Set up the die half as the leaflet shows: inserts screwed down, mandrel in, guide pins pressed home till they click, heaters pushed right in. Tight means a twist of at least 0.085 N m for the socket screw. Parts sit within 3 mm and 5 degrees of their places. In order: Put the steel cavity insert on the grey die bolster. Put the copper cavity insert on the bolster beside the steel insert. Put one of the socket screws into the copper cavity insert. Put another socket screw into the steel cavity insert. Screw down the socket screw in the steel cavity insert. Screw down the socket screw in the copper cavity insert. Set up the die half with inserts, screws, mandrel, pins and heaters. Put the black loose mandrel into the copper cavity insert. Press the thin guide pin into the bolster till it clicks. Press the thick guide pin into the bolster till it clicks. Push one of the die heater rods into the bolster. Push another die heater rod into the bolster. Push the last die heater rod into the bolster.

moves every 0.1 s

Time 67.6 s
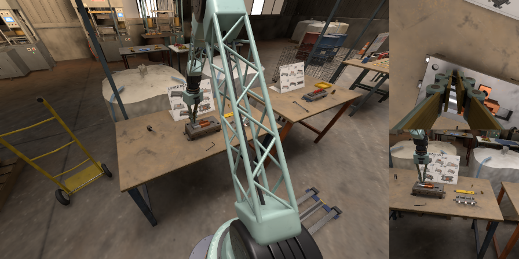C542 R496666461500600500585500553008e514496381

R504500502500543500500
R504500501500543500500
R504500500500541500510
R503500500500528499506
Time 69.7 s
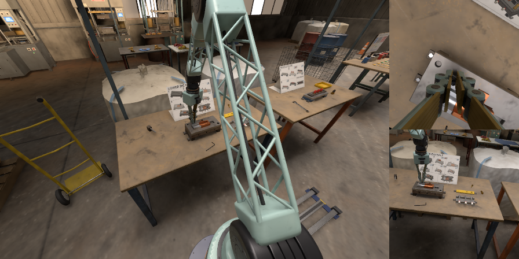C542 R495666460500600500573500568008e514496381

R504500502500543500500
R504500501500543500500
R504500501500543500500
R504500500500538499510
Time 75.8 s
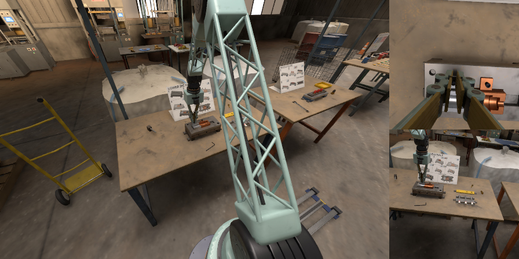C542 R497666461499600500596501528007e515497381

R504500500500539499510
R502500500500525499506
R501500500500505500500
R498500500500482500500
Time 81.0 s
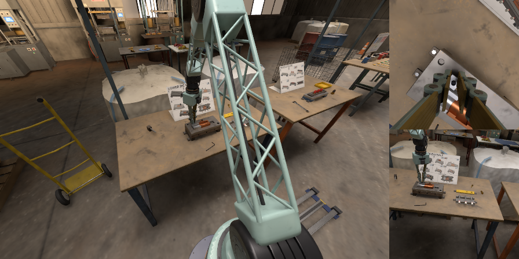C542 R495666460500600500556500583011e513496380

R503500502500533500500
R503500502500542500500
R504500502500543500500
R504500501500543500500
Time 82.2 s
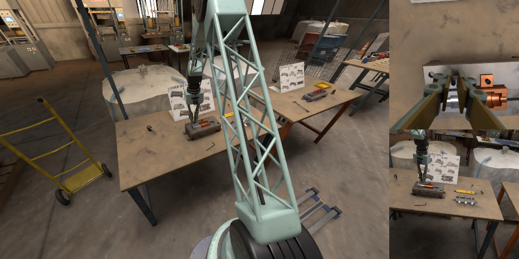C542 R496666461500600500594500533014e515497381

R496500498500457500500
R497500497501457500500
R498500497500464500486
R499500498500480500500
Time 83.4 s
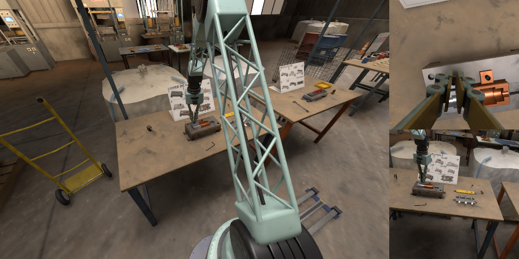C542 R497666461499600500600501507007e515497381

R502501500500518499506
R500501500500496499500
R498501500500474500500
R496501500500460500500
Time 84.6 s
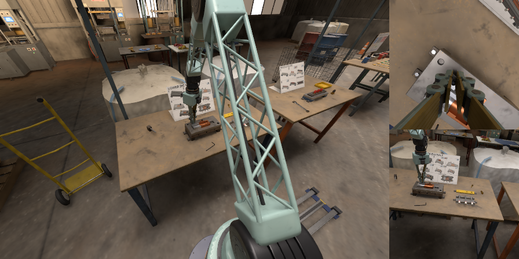C542 R495666460500600500559500581008e513496381

R503500503500539501500
R503500502500543500500
R504500502501543500500
R504500501500542499500
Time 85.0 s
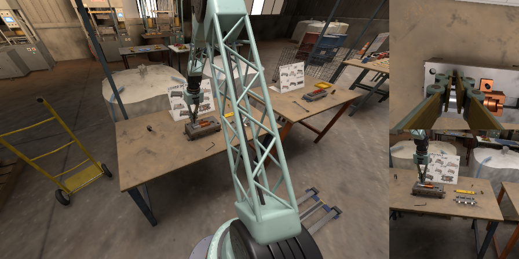C542 R497666461499600500595501532007e515497381

R504500501500541500510
R503500500500529499506
R501500500500512499500
R499500500500489499500
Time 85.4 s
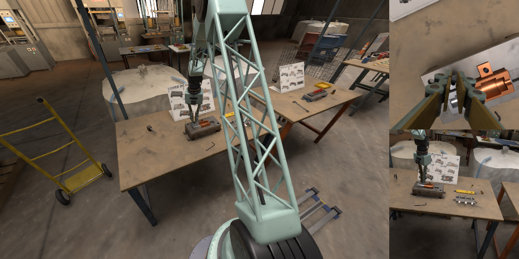C542 R498666461500600500600500491014e515497381

R497501500500469500500
R496500499500459500500
R496500499500457500500
R496500499500457500500
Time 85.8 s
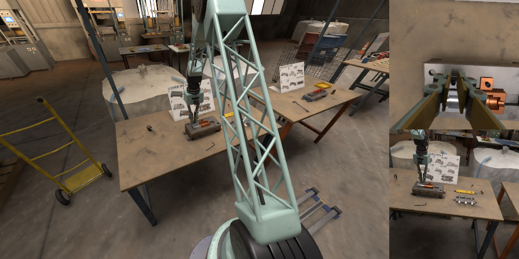C542 R496666461500600500591500542014e514497381

R497500498500457500500
R497500497500460500500
R498499498500474500500
R499500499500489500500
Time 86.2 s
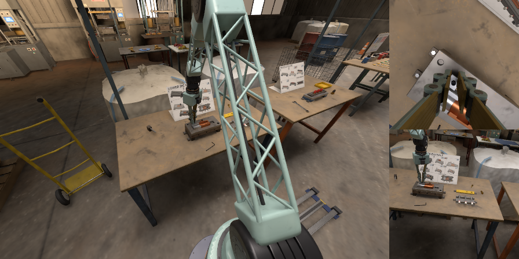C542 R495666460500600500556500583014e514496381

hold
hold
R500500500500501500486
R501500501500504500500
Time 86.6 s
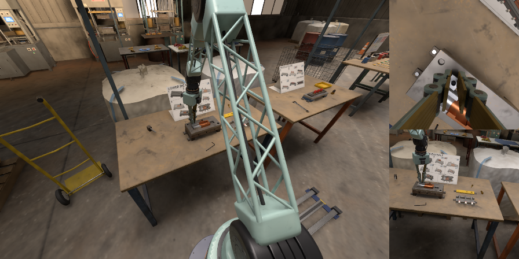C542 R495666460500600500555500583014e514496381

R501500501500518500500
R502500502500533500500
R503500503500541500500
R504500503500542500500
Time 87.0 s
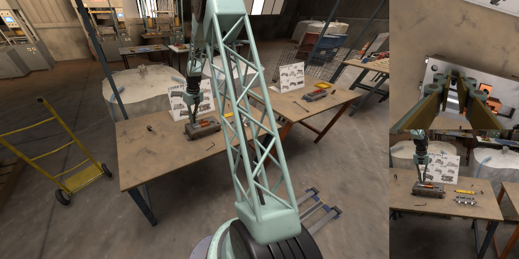C542 R496666461500600500587500549013e514497381

R504500502500542500500
R504500501500543500500
R504500500501538500505
R502500500500523499500
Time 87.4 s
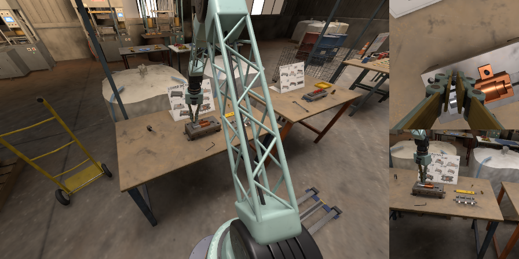C542 R498666461499600500600501493013e515497381

R500500500500503499500
R498501501500480499500
R497499499500464500500
R496499499500457500500
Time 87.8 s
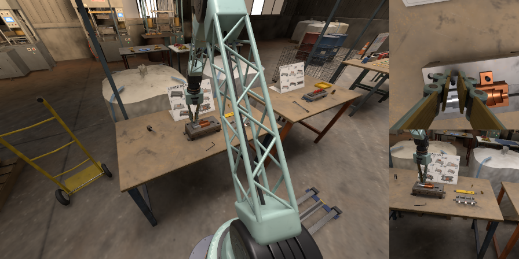C542 R497666461500600500597500526014e515497381

R496500499500457500500
R496500498500457500500
R497500497500457500500
R498500497500464500486
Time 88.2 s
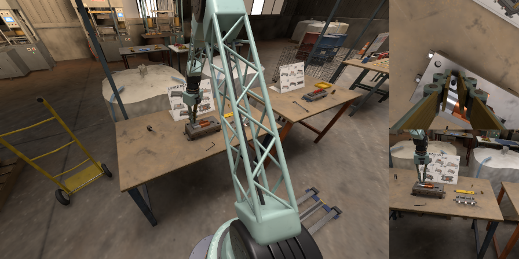C542 R495666460500600500563500578014e514497381

R499500499500481500500
R500501501500501500500
R501500501500522500500
R502500502500537500500
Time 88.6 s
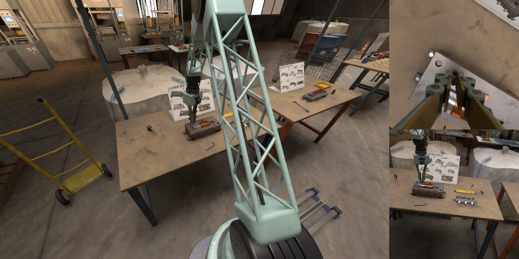C542 R495666460500600500571500571008e514497381

R503500502500543500500
R504500502500543500500
R504500501500543500500
R504500501500543500500
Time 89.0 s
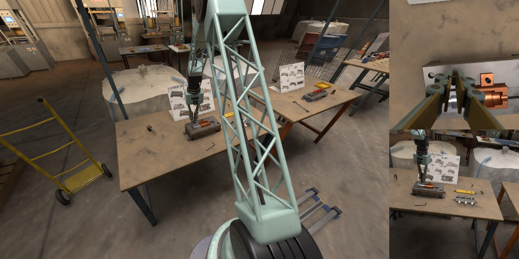C542 R497666461499600500599501514008e515497381

R503500500500534500510
R502500500500517499506
R500500500500496499500
R497500500500474500500
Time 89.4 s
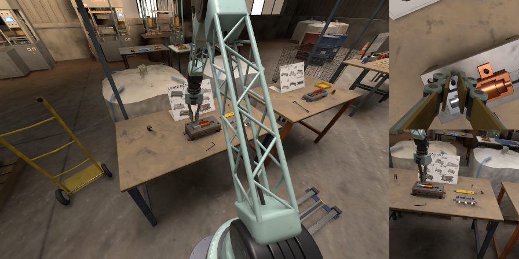C542 R497666461500600500600500500015e515497381

R496500500500461500500
R496500499500457500500
R496500498500457500500
R497500498500457500500
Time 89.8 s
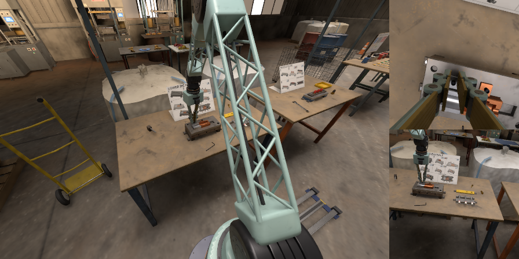C542 R496666461500600500581500558015e514497381

R497500498500457500485
R498500498500468500500
hold
R500500500500509500500
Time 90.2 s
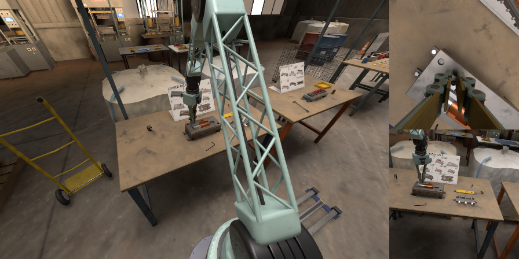C542 R495667460500600500556500583009e514497381

R502500502500528500500
R503500503500539500500
R504500502500543500500
R504500502500543500500
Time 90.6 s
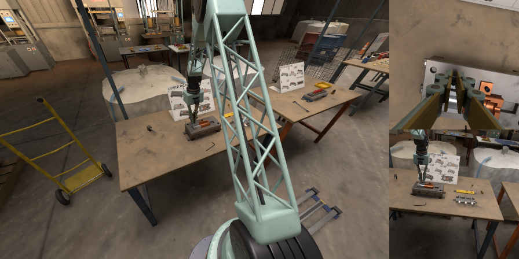C542 R496667461499600500592501540008e514497381

R504500501500543500500
R504500501500541499510
R503500500500529499506
hold
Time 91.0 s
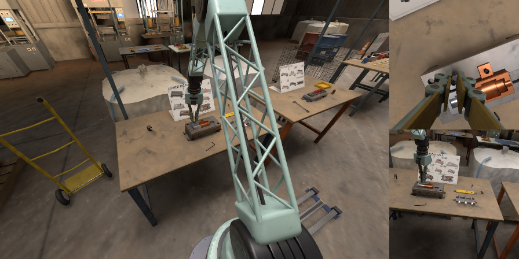C542 R498666461500600500600500492015e515497381

R499500500500489500500
R497500500500469500500
R496500499501459500500
R496500499501457500500
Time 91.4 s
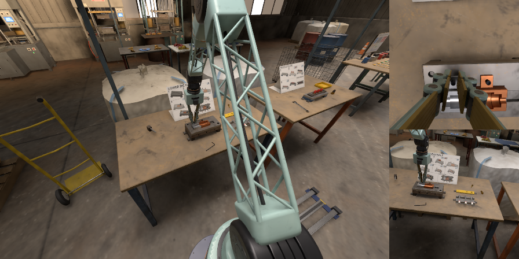C542 R496667461499600500594500535015e515497381

R496500498500457500500
R497500498500457499500
R497500497500460500500
R498499498500473500500
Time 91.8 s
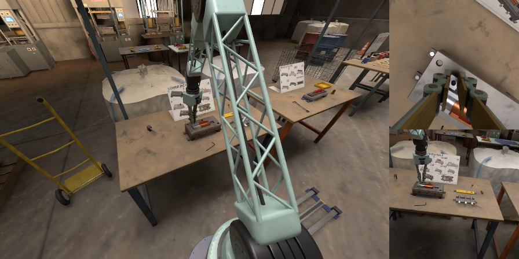C542 R495666460500600500558500581015e514497381

hold
hold
hold
R500500500500501500485
R500500500500503500500
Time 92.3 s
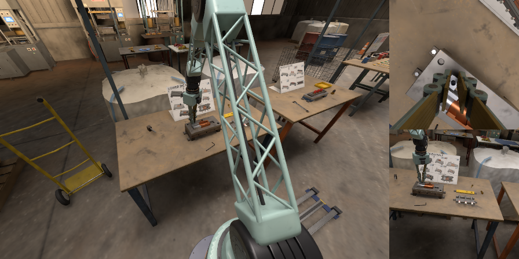C542 R495666460500600500555500583015e514496381

R501500501500517500500
R502501502500533500500
R503500503500542500500
R504500502500543500500
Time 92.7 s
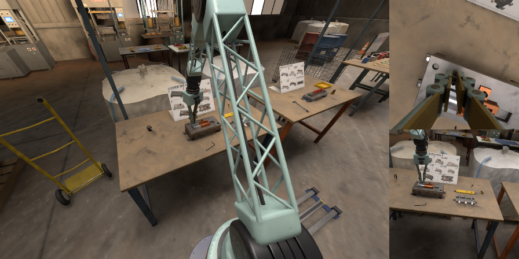C542 R496666461500600500583500555008e514497381

R504500502500543500500
R504500501500542500500
R504500501500538499510
R502500500500523499506
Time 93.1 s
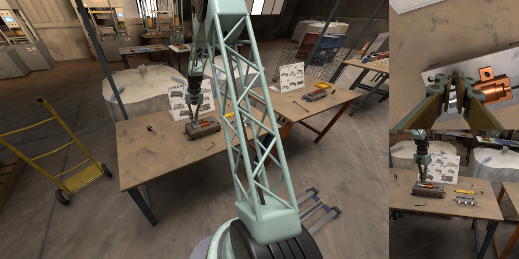C542 R497666461500600500600500498008e515497381

R500500500500503500500
R498500500500480500500
R497500500500464500500
R496500499500457499500
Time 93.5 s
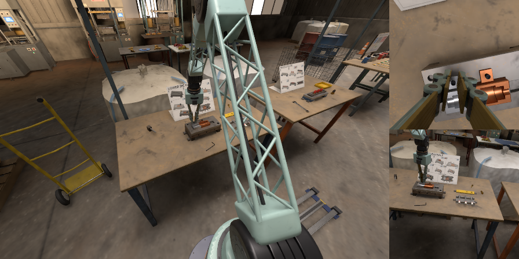C542 R497666461499600500598501518015e515497381

R496500498501457500500
R496500498500457500500
R497500498500458500500
R497500498500464500485
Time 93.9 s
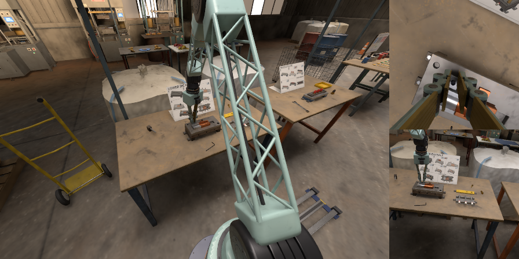C542 R495667460500600500569500573015e514497381

R499500498500480500500
R500500500500501500500
R502501502500523500500
R503501502500537500500
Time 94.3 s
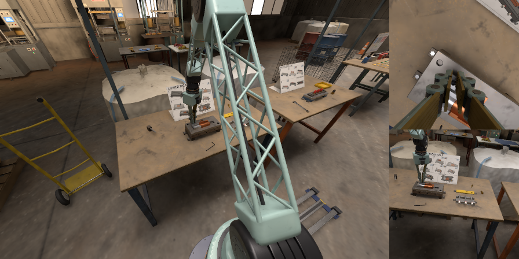C542 R495666460500600500566500575009e514497381

R503501502500542500500
R504501502500543500500
R504501501500543500500
R504501501500543500500
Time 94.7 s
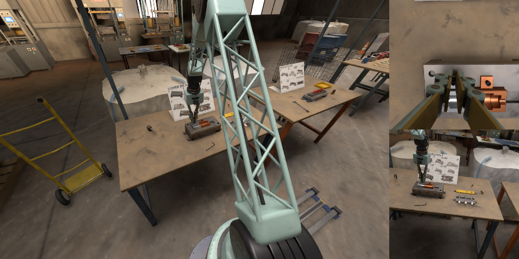C542 R497666461499600500597501522008e515497381

R503501500500534499510
R502501500500518499506
R500501500500496500500
R498500500500474500500
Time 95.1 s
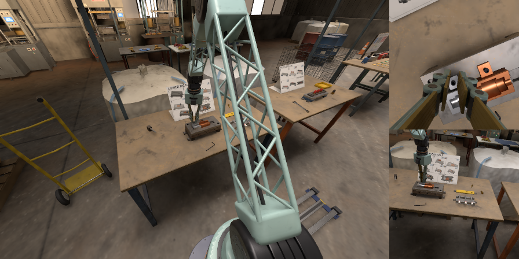C542 R497667461500600500600500495015e515497381

R496499500500461500500
R495499499500457500500
R496500498500457500500
R497500498500457500500
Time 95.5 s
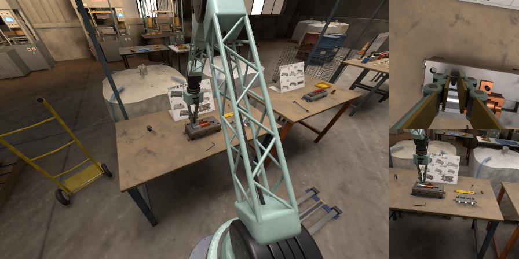C542 R496667461500600500586500552015e514497381

R497500498500457500485
R498500498500469500500
R499500499500486500500
R501500500500508500500
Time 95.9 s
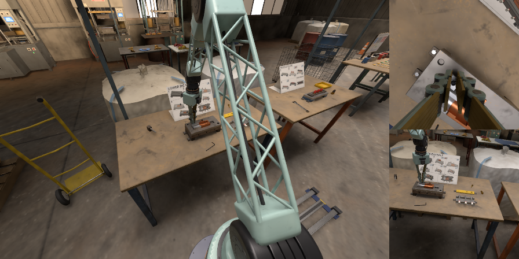C542 R495667460500600500555500584009e514497381

R502500502500528500500
R503500502500540500500
R503500502500543500500
R504500502500543500500
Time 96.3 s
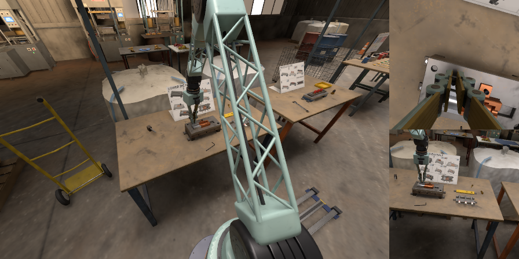C542 R496667461500600500588500547008e514497381

R504500501500543500500
R504500500500541499510
R503500500500529499506
hold
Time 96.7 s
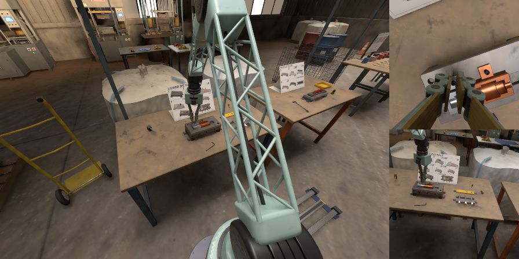C542 R498667461500600500600500493010e515497381

R499500500500489500500
R497500500500469500500
R496500499500459500500
R496500499500457500500
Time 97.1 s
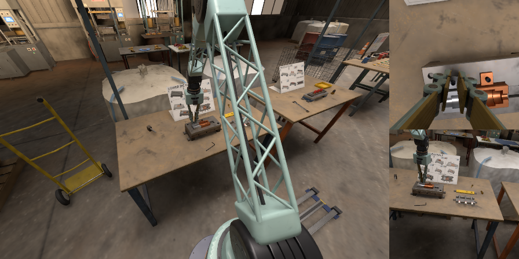C542 R497667461500600500596500527015e515497381

R496500499500457500500
R497500498500457500500
R497500497501459500500
R498500498501473500500
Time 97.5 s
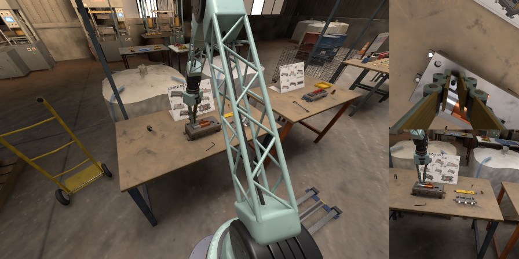C542 R495667460500600500562500578015e514497381

hold
hold
hold
R500500500499501500485
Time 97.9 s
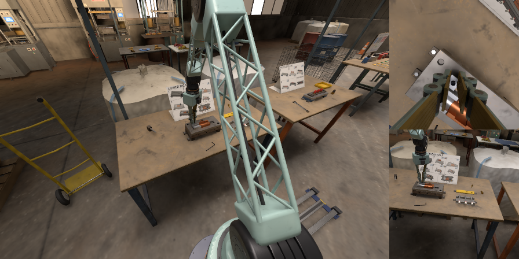C542 R495667460500600501555500584015e514496381

R500500500499503500500
R501500501500517500500
R502500502500533500500
R503500502500542500500
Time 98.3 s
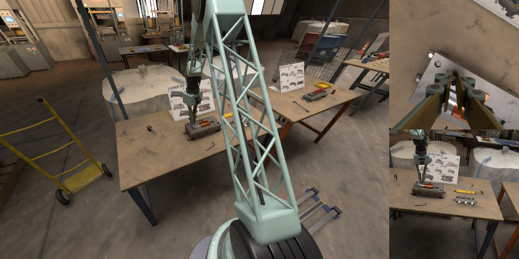C542 R495667461500600500573500568009e514497381

R504500502500543500500
R504500501501543500500
R504500501500543500500
R504500500500537499510
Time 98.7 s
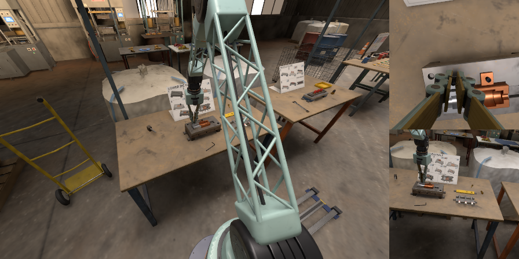C542 R497667461499600501599501511008e515497381

R502500500499522499506
R500500500500503499500
R498500500500481500500
R496500500500464500500
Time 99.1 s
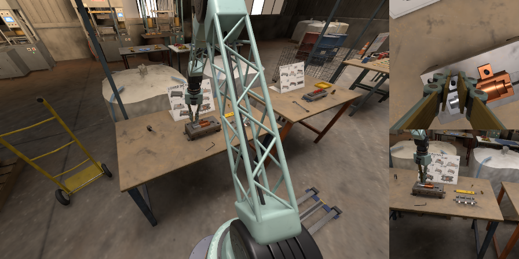C542 R497667461500600500600500503015e515497381

R496500499500457500500
R496500499500457500500
R497499498500457500500
R497499498500458500500
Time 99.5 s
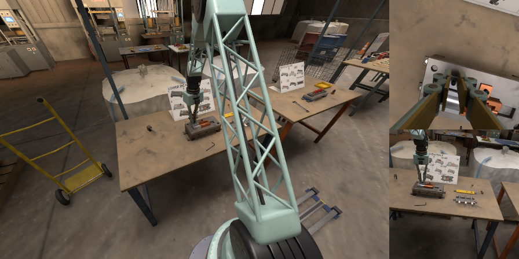C542 R496667461500600500579500561015e514497381

R497500497500464500485
R499501499500480500500
R500500500500501500500
R502500501500523500500
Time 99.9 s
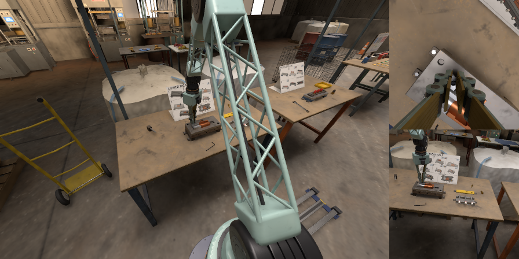C542 R495667460500600500557500582009e514497381

R503500502500537500500
R504500502500543500500
R504500502500543500500
R504500501500543500500
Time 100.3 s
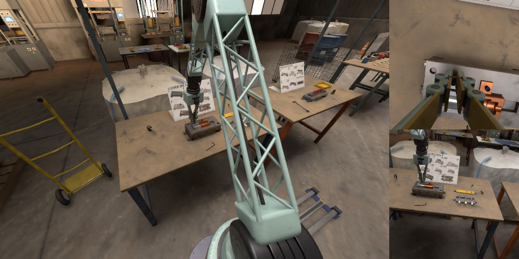C542 R496667461500600500593500538008e515497381

R504500501500543500500
R503500500500534499510
R502500500500518499506
R500500500500496500500
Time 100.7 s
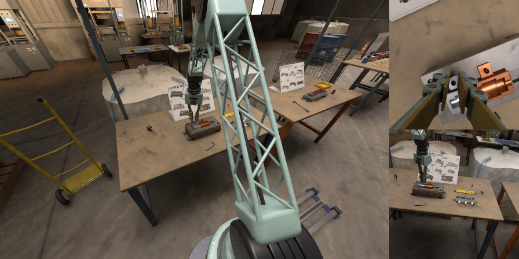C542 R498667461500600500600500491019e515497381

R498500500500474500500
R496500499500461500500
R495500499500457500500
R496500498500457500500
